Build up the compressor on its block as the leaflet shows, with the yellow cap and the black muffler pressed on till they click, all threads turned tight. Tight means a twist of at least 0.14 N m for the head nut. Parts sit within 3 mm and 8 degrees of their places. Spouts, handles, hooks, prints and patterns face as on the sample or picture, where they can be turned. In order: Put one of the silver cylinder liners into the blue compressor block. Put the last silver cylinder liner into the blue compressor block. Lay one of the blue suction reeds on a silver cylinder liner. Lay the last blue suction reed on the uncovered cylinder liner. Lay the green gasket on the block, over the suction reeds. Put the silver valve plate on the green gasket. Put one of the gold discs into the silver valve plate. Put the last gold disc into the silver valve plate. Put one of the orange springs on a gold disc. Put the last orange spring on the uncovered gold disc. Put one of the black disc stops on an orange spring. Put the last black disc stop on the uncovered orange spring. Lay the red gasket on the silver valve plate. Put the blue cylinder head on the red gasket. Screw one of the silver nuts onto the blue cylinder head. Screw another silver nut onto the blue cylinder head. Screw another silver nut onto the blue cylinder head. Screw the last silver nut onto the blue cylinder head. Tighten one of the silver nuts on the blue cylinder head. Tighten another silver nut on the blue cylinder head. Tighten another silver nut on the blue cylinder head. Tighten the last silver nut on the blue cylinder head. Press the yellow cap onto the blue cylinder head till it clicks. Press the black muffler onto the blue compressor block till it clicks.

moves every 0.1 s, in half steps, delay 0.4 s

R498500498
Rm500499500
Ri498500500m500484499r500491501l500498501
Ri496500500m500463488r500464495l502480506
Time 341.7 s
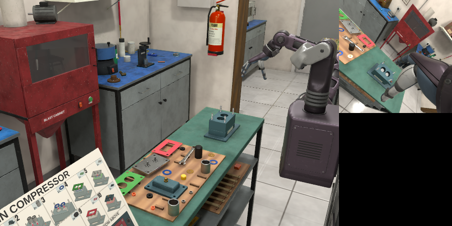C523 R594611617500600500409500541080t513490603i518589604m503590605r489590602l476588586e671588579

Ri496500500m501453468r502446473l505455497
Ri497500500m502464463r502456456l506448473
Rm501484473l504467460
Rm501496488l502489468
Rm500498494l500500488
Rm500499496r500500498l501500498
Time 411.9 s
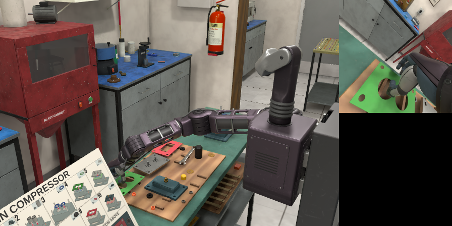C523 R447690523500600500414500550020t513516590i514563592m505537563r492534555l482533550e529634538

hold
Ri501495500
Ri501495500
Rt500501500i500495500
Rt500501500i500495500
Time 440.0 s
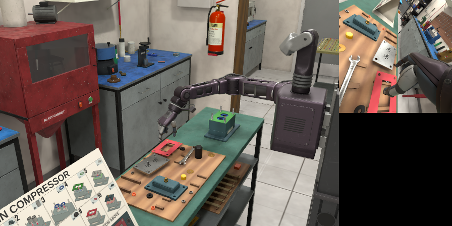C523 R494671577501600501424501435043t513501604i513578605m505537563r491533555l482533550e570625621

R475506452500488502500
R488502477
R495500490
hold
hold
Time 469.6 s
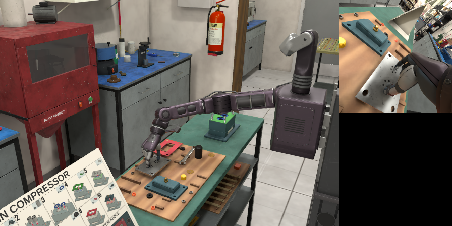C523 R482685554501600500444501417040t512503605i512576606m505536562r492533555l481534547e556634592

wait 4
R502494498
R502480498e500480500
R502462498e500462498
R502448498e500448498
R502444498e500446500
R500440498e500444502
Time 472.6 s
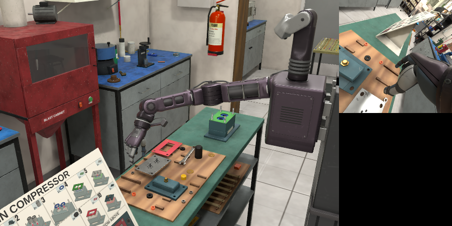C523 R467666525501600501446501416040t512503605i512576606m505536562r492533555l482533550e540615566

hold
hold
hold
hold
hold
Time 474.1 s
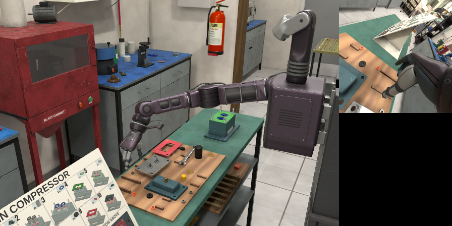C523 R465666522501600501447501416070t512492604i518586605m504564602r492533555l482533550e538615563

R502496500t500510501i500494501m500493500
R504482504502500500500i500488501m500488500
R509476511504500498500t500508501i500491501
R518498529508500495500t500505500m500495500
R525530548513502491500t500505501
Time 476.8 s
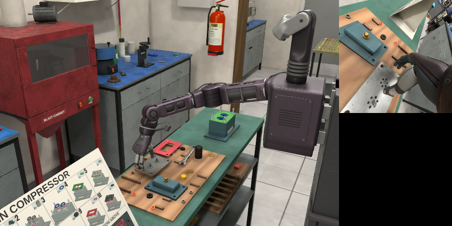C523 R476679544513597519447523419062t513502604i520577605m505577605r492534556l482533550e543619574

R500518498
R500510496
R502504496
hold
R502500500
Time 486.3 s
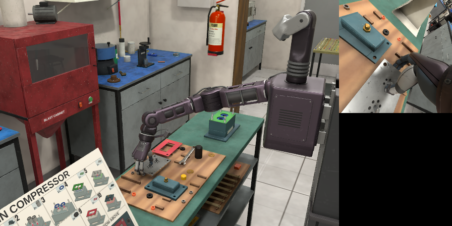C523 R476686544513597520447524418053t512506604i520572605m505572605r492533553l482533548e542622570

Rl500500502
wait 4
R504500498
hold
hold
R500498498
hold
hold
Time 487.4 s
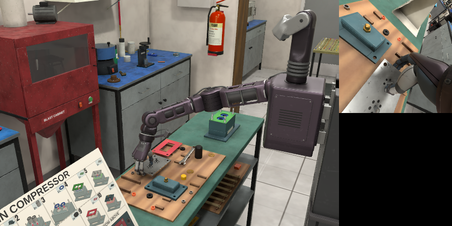C523 R476686544513597520447524418053t512506604i520572605m505572605r492533555l482533550e543622571

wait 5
Rt500505500i500495500m500495500
hold
Rt500505500i500495500m500495500
Ri500499500m500499500
Rt501513499i499495500m500495499r499501498l501500498
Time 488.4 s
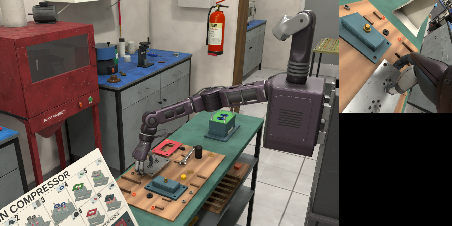C523 R476686544513597520447524418052t512507604i520571605m505571605r492533555l482533550e543622570

Rt502521497i499491499m500491498r500500497
Rt502522497i499489499m500490498
Rt502522496i499488498m500488497r500500498l501500498
Rr500500498
Rr500500498l500500498
Rm499489498r500500498l500500498
hold
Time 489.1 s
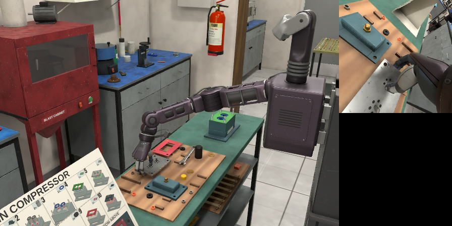C523 R476686544513597520447524418046t512510604i520569605m506569605r492534552l483533548e543622571

Rr500500498l500500498
hold
hold
Rr499501499l500501499
hold
hold
Rt502524496i499488499m500488498r500501499l500501499
Rt503534491i499483497m500483496
Rt503535490i499482497r500501499
Rt503536490i499481497m499481495r500501499l500501500
hold
Rt504535490r500501500
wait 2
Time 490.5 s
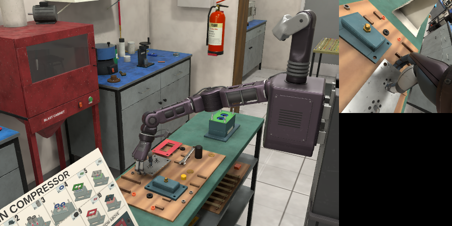C523 R476686544512597520447523418045t511511604i520568605m505568605r492536547l481535543e543622571

Rt505533491i498482497m500483496
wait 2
Rt504532491
hold
Ri499483497
Rm499484496
R502496498
Rt503531492i498483497
hold
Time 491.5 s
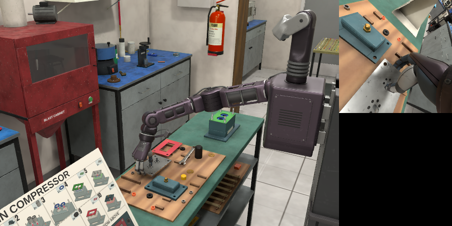C523 R476686544512597520447523418045t512511604i520568605m505568605r492536547l481535543e543622571

R502494498
hold
hold
R502494496
hold
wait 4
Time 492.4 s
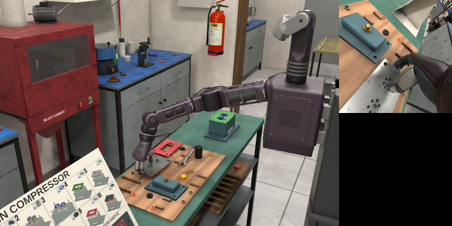C523 R476686544512597520447523418045t513511604i520568605m505568605r492536547l481535543e543622571

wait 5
R502494498
R502492498
hold
R502492498
hold
R502492498
hold
Rt501531492
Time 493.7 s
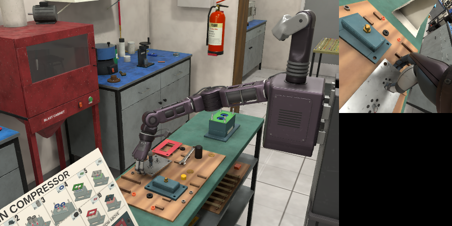C523 R476686544512597520447523418045t513511604i520569605m505568605r492536547l481535543e543622572

hold
Rt504524492i499483497m500485496
Rt499479505i501509502m501509503r500498506l501498505
hold
hold
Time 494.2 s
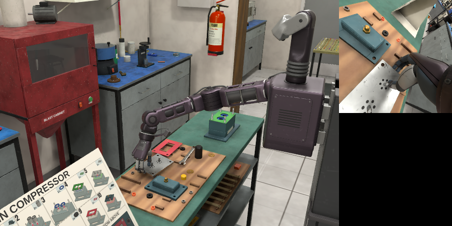C523 R476685544512597520447523418006t513536599i519554603m505555602r492536547l481535543e543621572

hold
Rr500500502l500500501
Rl500500501
Rr500500502l500500501
Rl500500501
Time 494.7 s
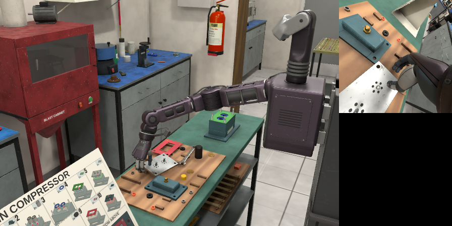C523 R476685544513597520447524418034t512516604i520563605m506563605r492534553l482533548e543621571

hold
hold
R502486498
R502472498
R502474498
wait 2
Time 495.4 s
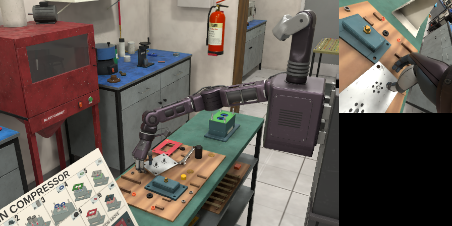C523 R476685544513597520447524418036t512515604i520563605m506563605r492534555l482533549e543621571

R500498500
hold
hold
hold
hold
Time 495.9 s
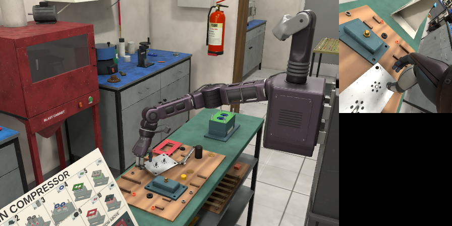C523 R476681544513597520447524418036t512515604i520563605m506563605r492534555l482533550e543619573

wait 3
R510486503498500502500t500498500i500503500m500503500
R523476508494502504500t500496500i500505500m500505500
R539478519487504509500
R556490526483506511500
R566498530479506513500
R564500528479506513500
R549512519485504509500
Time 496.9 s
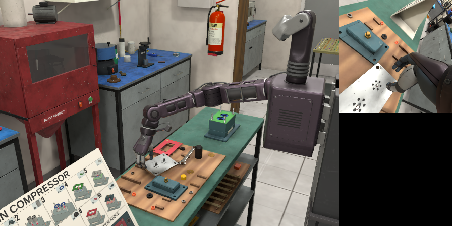C523 R478678545511598518446521418041t512512604i520566605m506567605r492534555l482533550e547619582

R531524512490502505500
R514532503
R504530500
R500518498500500500500
hold
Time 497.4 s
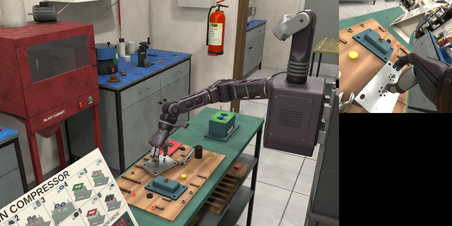C523 R492679552501600502441502419044t512511604i520568605m506568605r492534555l482533550e563624598

R502500498
hold
hold
hold
hold
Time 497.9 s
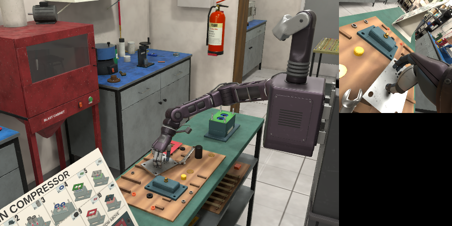C523 R493684552501600501441501419044t512511604i520568605m506568605r492534555l482533550e564626598

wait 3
R498498498
R496498502
R492498505
R490498505
R490498503500498500500
R490498503500496502500
R492500501500496502500m499499500
R494500500500496500500
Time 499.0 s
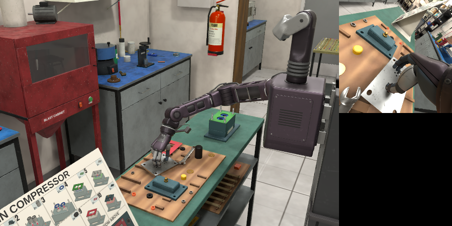C523 R492684553501600501441501419045t513511604i520568605m506569605r492534555l482533550e563626597

R494500500500496500500t499501500
R494500500500496500500t499501501m500499500
R496500498500496500500
R496500498500496500500
R494500500500496500500t499502500
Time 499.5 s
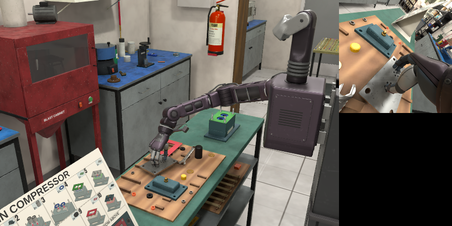C523 R490684554500600501444501417046t513510604i520568605m505569605r492534555l482533550e562626596

R494500500500496500500t499501500i500499500
R494498500500496500500t500506499i500496500m500497499r500500499
R492498501500494500500t500511499i500494500m500494499r500500497l500500498
R490498503l501500498
R488500503502496500500i500499500m500497500
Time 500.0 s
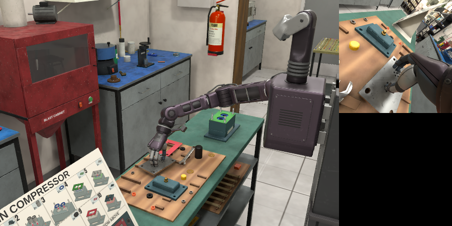C523 R488684554500600500447501415045t513510605i520568605m505568605r492534555l482533550e560627594

R488500503502496500500t499499500i500502500m500501500r500500498l501501498
R488498503500496500500t499496500i500503500r500500498l500500498
R488498503500496502500i500503500r500501498l500500498
R490500503500496502500t498495500m500502500r500501500l500500499
Rt497493500i500503500m500503500r500500505l500499504
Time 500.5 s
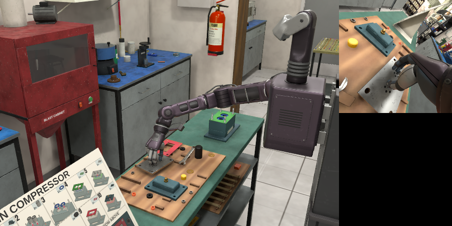C523 R486684555501600501450501413031t514519604i520563605m505564605r492534552l482533547e558627591

R500500498t497492500
Rt497493500
Rt498495500m500500501
Rt498497500
hold
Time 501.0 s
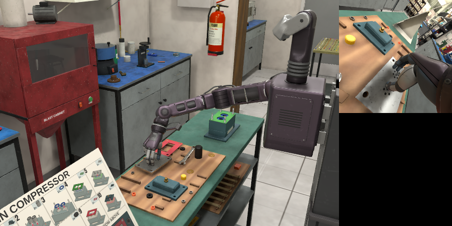C523 R484684556500600501452500412043t514512604i520567605m506568605r492534554l482533549e556627590

hold
Rt499501500
hold
Rt500503500
R502486496t501503500
R502470494502500498500t501499500i500503500m500503500e499474510
R497466490506502496500t501494500i500507500m500507500e488470503
R491474487510504493500
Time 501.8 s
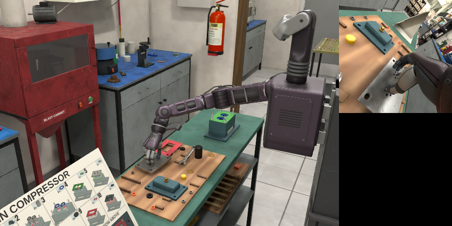C523 R484684556500600501452500412047t512508604i520568605m506568606r492534556l482532550e556627590

R483486481513506491500t500496500
R477494480519508491500
R475500480521510489500
R472502478521510487500
R474506478519510489500
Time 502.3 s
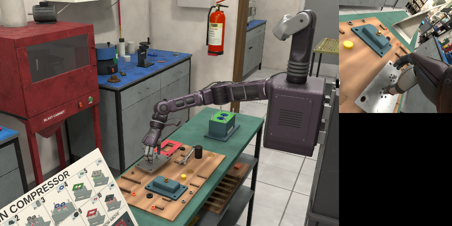C523 R482678554504600506451507413057t513504604i520574605m506574606r492534556l482532550e553621588

R477510480519508489500
R485518487514506493500
R493524492
R500520498502500500500
R502510500
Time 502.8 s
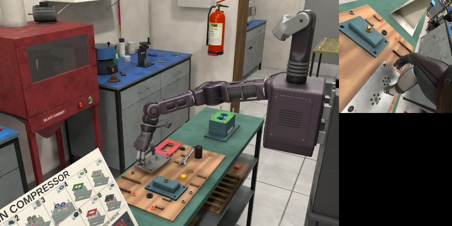C523 R476680550516596522446527421058t513504604i520575605m506575606r492534556l482532550e543618574

hold
hold
hold
hold
R500498498
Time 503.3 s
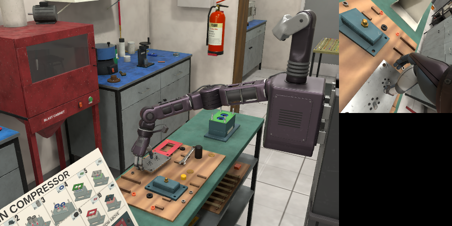C523 R475683550518595525445530422058t513504604i520575605m506575606r492534556l482532550e541619570

hold
R500498496
hold
hold
hold
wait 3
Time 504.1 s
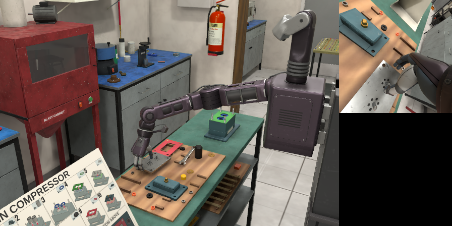C523 R475683549517595525445530422058t513504604i520575605m506575606r492534556l482532550e541619569

hold
hold
R502504500
R502512500
R502514500
R502512500
R502508498
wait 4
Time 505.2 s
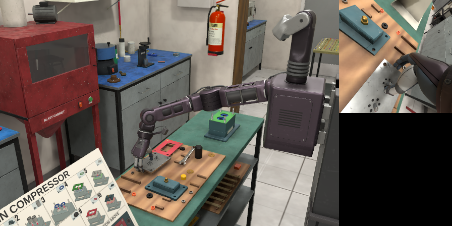C523 R475686550517595525445530422058t513504604i520575605m506575606r492534556l482532550e541621568

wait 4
Rt500503500i500498500m500499499
Rt500509500i500495500m500496499r500500499l500500499
Rt500503500i500498500m500499500r500499500l500501500
Rt500509500i500495500m500495500r500500499l500501499
Rt500499500i500500501m500499500r500500501l500500501
hold
Rt500498500
hold
